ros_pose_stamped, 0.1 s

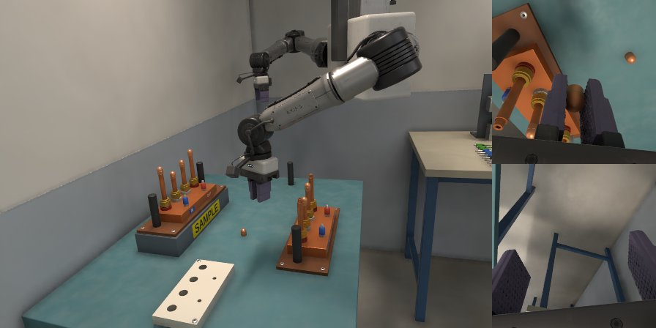R 308 -398 323, 0 0 -100, 0 -100 0, 94. L 511 394 173, 1 0 -100, 50 -86 0, 16. Base. Camera 675 1197 519, -16 -94 -30, -98 19 -8
right_pose: {position: {x: 0.3085, y: -0.3984, z: 0.3234}, orientation: {x: -1.000, y: 0.000, z: 0.000, w: 0.001}}
right_gripper: {position: 0.0940}
left_pose: {position: {x: 0.5112, y: 0.3936, z: 0.1733}, orientation: {x: -0.965, y: -0.261, z: -0.005, w: 0.001}}
left_gripper: {position: 0.0164}
base: {forward: 0.0000, left: 0.0000, turn_left: 0.000}

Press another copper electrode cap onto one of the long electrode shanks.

right_pose: {position: {x: 0.3083, y: -0.3986, z: 0.3228}, orientation: {x: -1.000, y: 0.000, z: 0.000, w: 0.000}}
left_pose: {position: {x: 0.4528, y: 0.4126, z: 0.1947}, orientation: {x: -0.965, y: -0.261, z: -0.001, w: 0.001}}
left_gripper: {position: 0.0000}
base: {forward: 0.0001, left: -0.0001, turn_left: 0.000}
